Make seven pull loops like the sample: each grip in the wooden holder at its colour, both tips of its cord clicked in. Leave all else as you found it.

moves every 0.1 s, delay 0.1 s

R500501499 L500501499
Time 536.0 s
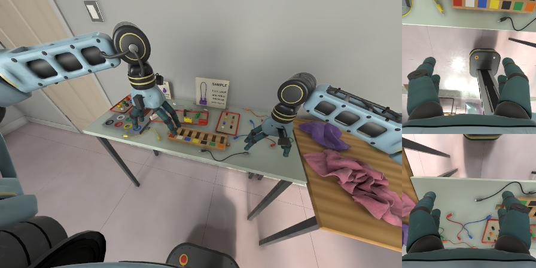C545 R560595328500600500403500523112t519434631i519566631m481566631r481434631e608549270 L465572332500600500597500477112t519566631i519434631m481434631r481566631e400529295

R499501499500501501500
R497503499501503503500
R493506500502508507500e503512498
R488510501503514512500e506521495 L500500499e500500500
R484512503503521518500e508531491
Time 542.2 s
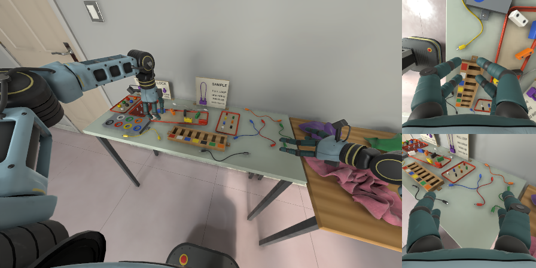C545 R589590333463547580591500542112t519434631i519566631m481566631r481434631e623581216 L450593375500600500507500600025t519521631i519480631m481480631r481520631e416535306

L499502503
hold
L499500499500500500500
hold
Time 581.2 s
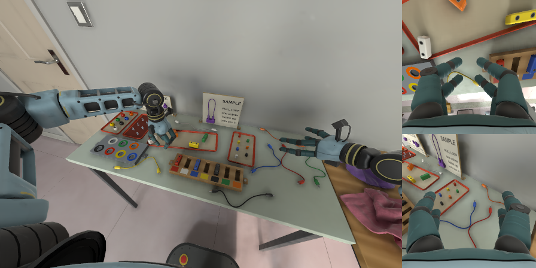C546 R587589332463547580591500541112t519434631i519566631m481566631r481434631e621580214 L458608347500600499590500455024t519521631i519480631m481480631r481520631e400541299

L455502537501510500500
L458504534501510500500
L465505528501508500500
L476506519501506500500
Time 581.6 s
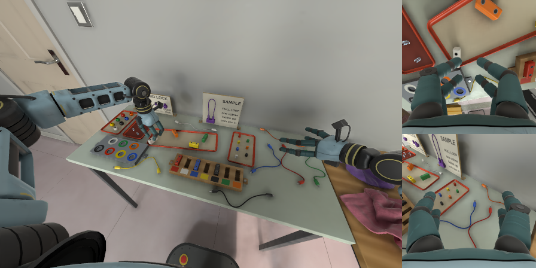C545 R587591333463547580591500542112t519434631i519566631m481566631r481434631e621581216 L443610359500600500584499446025t519521631i519480631m481480631r481520631e399544298

L487504510
L495502504
hold
hold
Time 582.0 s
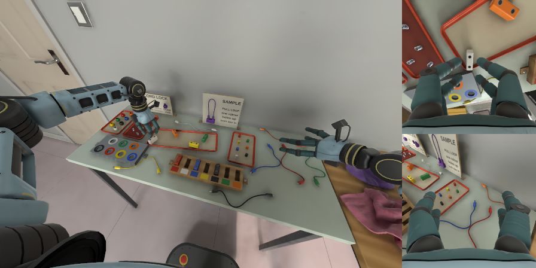C545 R587591333463547580591500542112t519434631i519566631m481566631r481434631e621581216 L439611363501600500582499443025t519521631i519480631m481480631r481520631e399545298

hold
L500509499500501501500
L500517499
L500524499
L500525499500501500500
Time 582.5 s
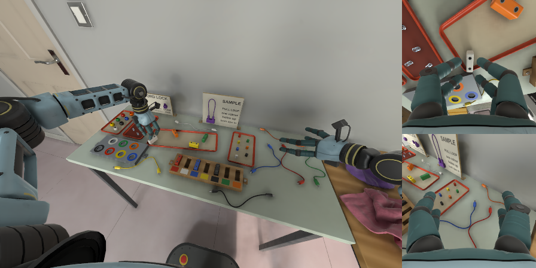C545 R587591333463547580591500542112t519434631i519566631m481566631r481434631e621581216 L439614363500600500582500442025t519521631i519480631m481480631r481520631e399546299

L500522499
L500517499
L500510499
hold
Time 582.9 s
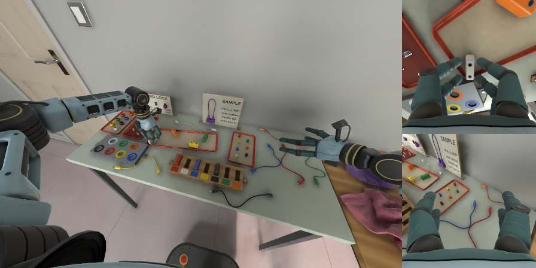C545 R587591333463547580591500542112t519434631i519566631m481566631r481434631e621581216 L439621363500600500581500442025t519521631i519480631m481480631r481520631e400548300

hold
hold
Lt500496500i500505500m500505500r500495500
hold
Lr500495500
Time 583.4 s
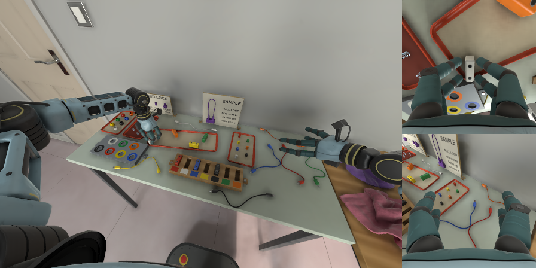C545 R587591333463547580591500542112t519434631i519566631m481566631r481434631e621581216 L439622363500600500581500442021t519519631i519482631m481482631r481518631e400549300

Lt500496500i500505500m500505500r500495500
Li500505500m500505500r500495500
Lt500496500m500500501r500499500
Lt500499499i500503498m500504498r500496498
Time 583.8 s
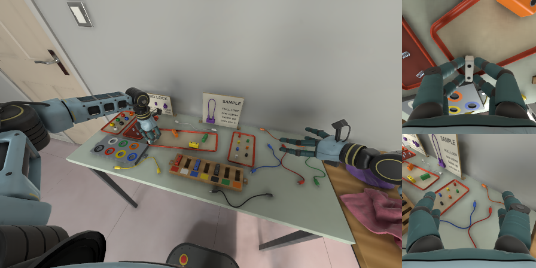C545 R587591333463547580591500542112t519434631i519566631m481566631r481434631e621581216 L439621363500600500581500442014t519515631i519486631m481485632r481514632e400549300

Lt500495498i500509496m500511496r500489496
Lt500491496i500515493m500517492r500483493
Li500515494r500483493
L500499499
L500494499
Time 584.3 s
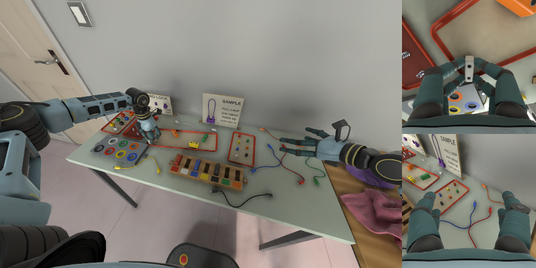C545 R587591333463547580591500542112t519434631i519566631m481566631r481434631e621581216 L439622363500600500581500442011t519514630i519487630m481486631r481513631e400549300

L500486499
L503475497500499500500e498487496
L507466493500497500500e498485496
L518464485500494500500
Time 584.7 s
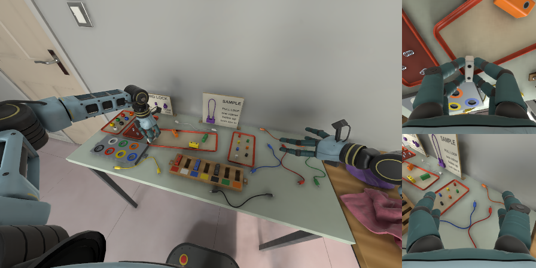C545 R587591333463547580591500542112t519434631i519566631m481566631r481434631e621581216 L439618363500600500581500442011t519514630i519487630m481486631r481513631e400547299

L530469477500492500500
L540480470500490500500
L545490466500489500500
L548497463500489500500
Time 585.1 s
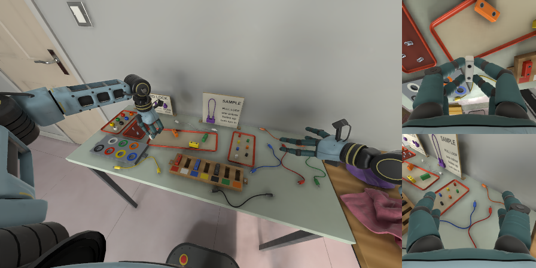C546 R587589332463547580591500541112t519434631i519566631m481566631r481434631e621580214 L447606357500600500585501448011t519514630i519487630m481486631r481513631e399541298

L548501462499489499500
L548502462499489499500e514492509
L548502463499489499500
L548502463500489499500
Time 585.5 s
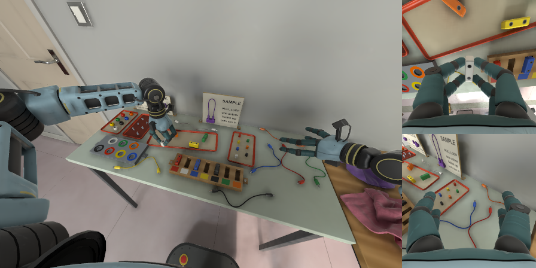C546 R587589332463547580591500541112t519434631i519566631m481566631r481434631e621580214 L463605345499600500591501459011t519514630i519487630m481486631r481513631e402540300

L546505464500490499500
L542511467500492499500
L535517472499494499500
L525519479
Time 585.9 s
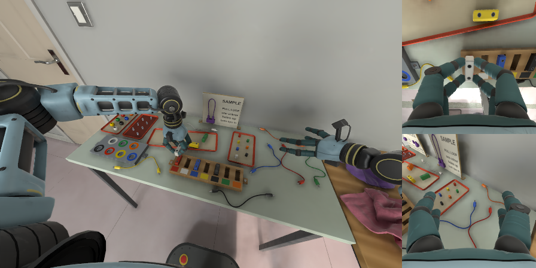C546 R587589332464547580591500541112t519434631i519566631m481566631r481434631e621580214 L478606334500600501595501470011t519514630i519487630m481486631r481513631e409538304

L517518486
L509513492
hold
hold
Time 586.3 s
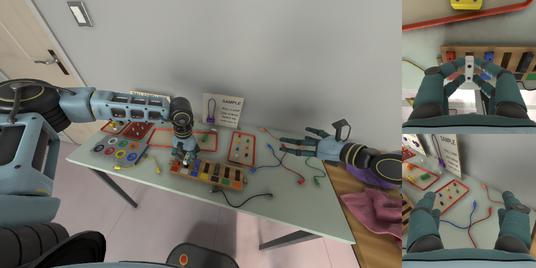C546 R587589332463547580591500541112t519434631i519566631m481566631r481434631e621580214 L485612328500600500596500473011t519514630i519487630m481486631r481513631e414539307

hold
hold
L499505500500499500500
L499510500499498501500
L499515500
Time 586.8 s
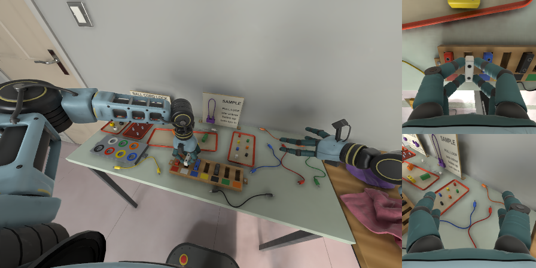C546 R587589332463547580591500541112t519434631i519566631m481566631r481434631e621580214 L486613328500600500596500473011t519514630i519487630m481486631r481513631e414539308

L500516500
L500514499
L499511499
L499508499
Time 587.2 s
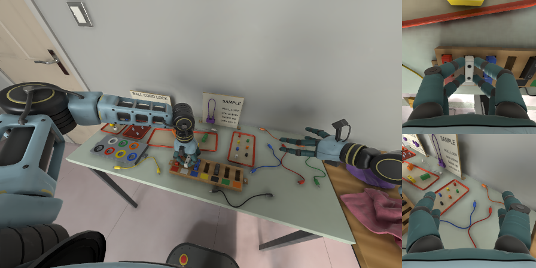C546 R587589332463547580591500541112t519434631i519566631m481566631r481434631e621580214 L486617328499600499597500474011t519514630i519487630m481486631r481513631e415541309

hold
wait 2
Lt500494498i500511496m500512495r500488495
Lt500498500i500504499m500504499r500496499
Lt500501500i500499500m500499500r500501500
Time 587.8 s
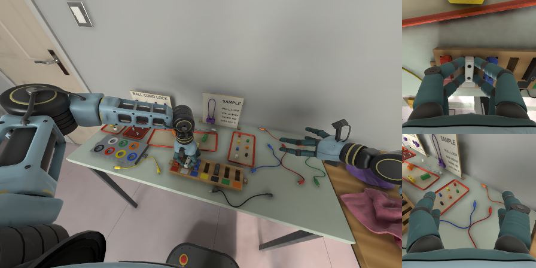C546 R587589332463547580591500541112t519434631i519566631m481566631r481434631e621580215 L486618328500600499597500474011t519514630i519487630m481486631r481513631e415542309

Lt500503500i500496500m500497500r500503500
L500503499t500504500i500495500m500496500r500505500
Li500496500r500504500
Lt500503500m500497500
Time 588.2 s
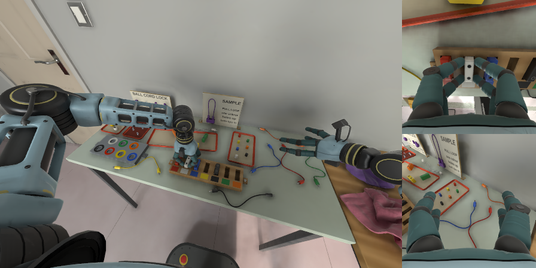C546 R587589332463547580591500541112t519434631i519566631m481566631r481434631e621580215 L486618328500600499597500474016t519517630i519485630m481484631r481515631e415542309

Lt500503500m500497500r500503500
L499502499i500497501m500497501r500503501
L499497499m500497501r500504501
L499491501500499500500m500497501e498492498
L496481508500495500500t500499500i500496500m500497500r500504500
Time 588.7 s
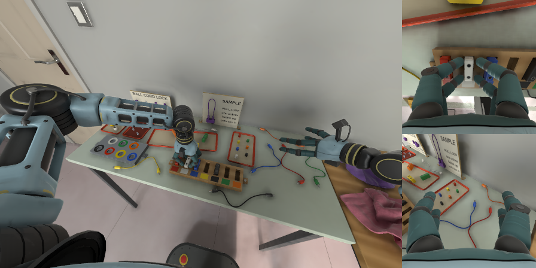C546 R587589332463547580591500541112t519434631i519566631m481566631r481434631e621580214 L486618328500600499597500474020t519520630i519483630m481482630r481517630e415542309

L492473517500489500500t500499501i500498500m500499500r500502500
L487474528500484500500t500500501
L484481536500480500500
L481489541501479500500t500501500
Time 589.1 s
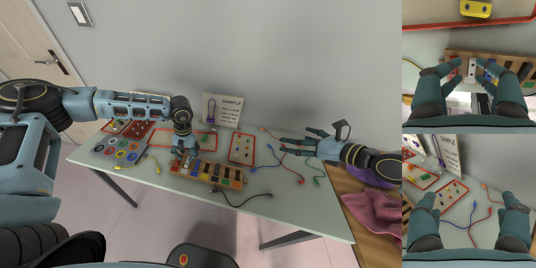C546 R587589332463547580591500541112t519434631i519566631m481566631r481434631e620580214 L484611333500600499599500484023t519519631i519480631m481480631r481521631e414539308

L480494544501478500500
L480498546501478500500
L480500546501478500500
L480501546501478500500
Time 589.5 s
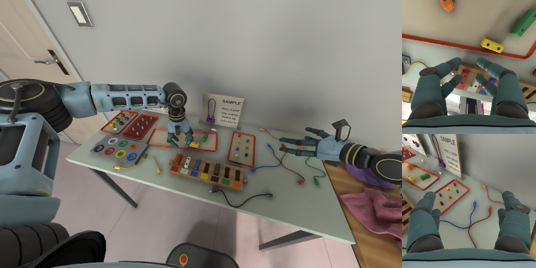C546 R587589332463547580591500541112t519434631i519566631m481566631r481434631e621580214 L478608347500600499600500508024t519520631i519480631m481480631r481521631e414539307

L479501546501478501500
L479502546501478501500
L480503545502479501500
L483505538502482500500
